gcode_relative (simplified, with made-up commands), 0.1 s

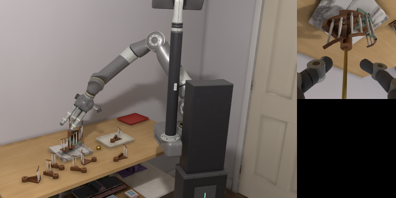R 422 572 207, 22 45 -87, -90 44 0, 48, tips 0 -37 176, 30 124 157, 0 34 178, -30 125 157. Base. Camera -1366 643 873, 92 -26 -29, -26 -96 4

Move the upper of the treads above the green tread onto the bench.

G91 G1 X3.4 Y7.0 Z-12.6 A-0.1 B0.1 C0.7 S39.1
M100 (thumb) 0.0 2.4 0.0
M100 (middle) 0.0 -2.8 0.0
